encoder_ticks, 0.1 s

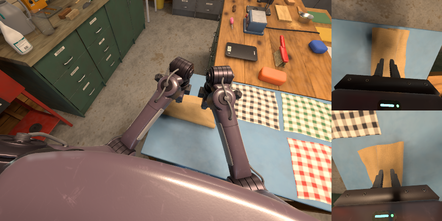R joints 19 -1 -27 102 11 -112 -72, 505 -63 993, 15 0 -99, -99 1 -15, 20. L joints 18 -3 -25 102 4 -111 -70, 507 62 992, 15 0 -99, 99 -1 15, 16. Torso joints 822. Base. Camera 121 18 1517, 50 14 -86, 27 -96 0
2263,2042,1736,3207,2173,777,1226,20,2253,2019,1766,3205,2097,783,1252,16,822,0,0,2048

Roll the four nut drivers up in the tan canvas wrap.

2264,2041,1735,3206,2173,776,1227,17,2253,2019,1767,3205,2096,782,1251,13,822,0,0,2048
